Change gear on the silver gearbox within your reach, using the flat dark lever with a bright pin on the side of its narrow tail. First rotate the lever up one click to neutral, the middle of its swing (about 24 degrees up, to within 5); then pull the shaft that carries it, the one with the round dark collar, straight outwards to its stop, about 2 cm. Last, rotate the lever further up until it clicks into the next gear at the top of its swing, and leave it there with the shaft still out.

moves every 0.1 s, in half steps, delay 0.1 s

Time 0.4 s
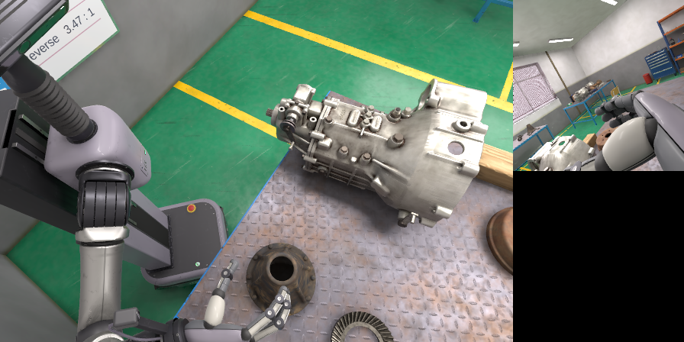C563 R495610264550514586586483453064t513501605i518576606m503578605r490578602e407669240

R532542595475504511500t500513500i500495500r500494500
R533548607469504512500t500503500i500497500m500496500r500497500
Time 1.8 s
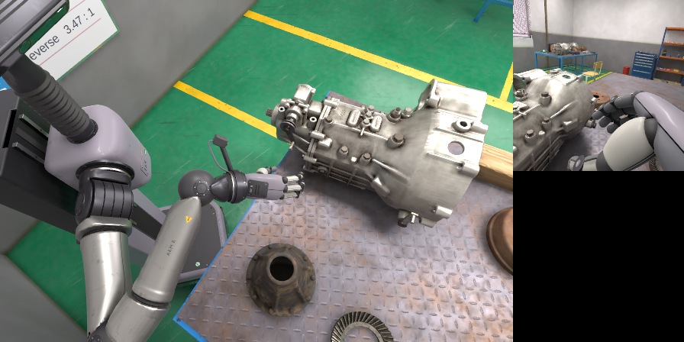C563 R508644325545570556588478457051t513508604i518571605m503571605r490572602e438633243

R498566617467504512500
R496566615467506512500
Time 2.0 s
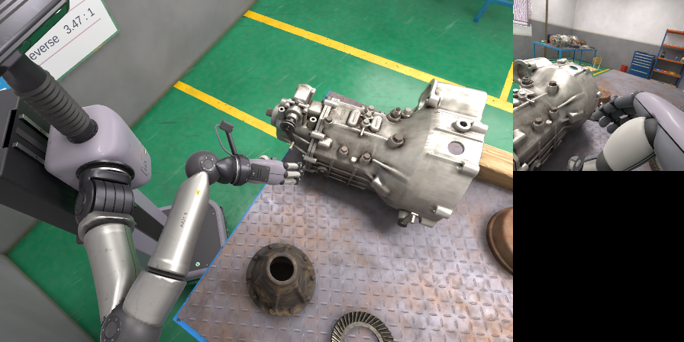C563 R508649334543576549588477458051t513507604i518571605m503571605r490572602e447626251

R494564612469506512500
R492560602473504511500
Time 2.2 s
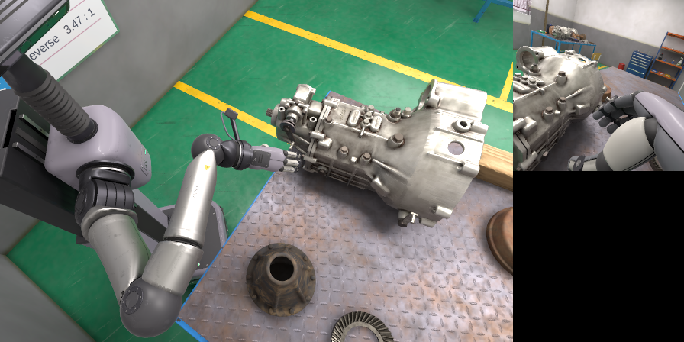C563 R508655343541582541588477458051t513507604i518571605m503571605r490572602e456619261

R490548584477502509500
R492536563483502506500
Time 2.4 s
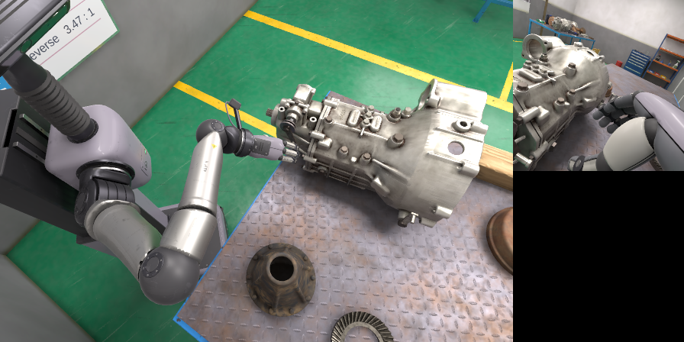C563 R508659349539585536588477459051t513507604i518571605m503571605r490572602e459617266

R493522541
R495512523494500503500
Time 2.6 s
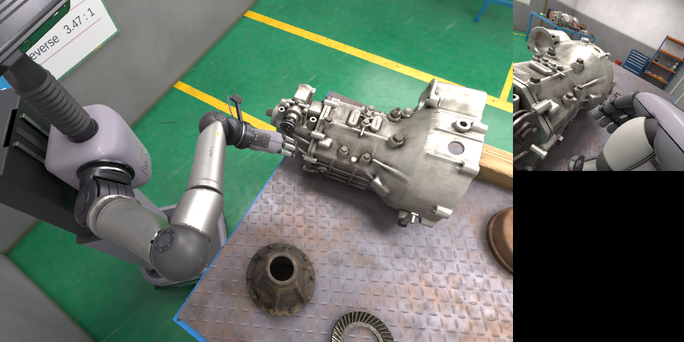C563 R507662354538587531588476460051t513507604i518571605m503571605r490572602e464614276

hold
hold
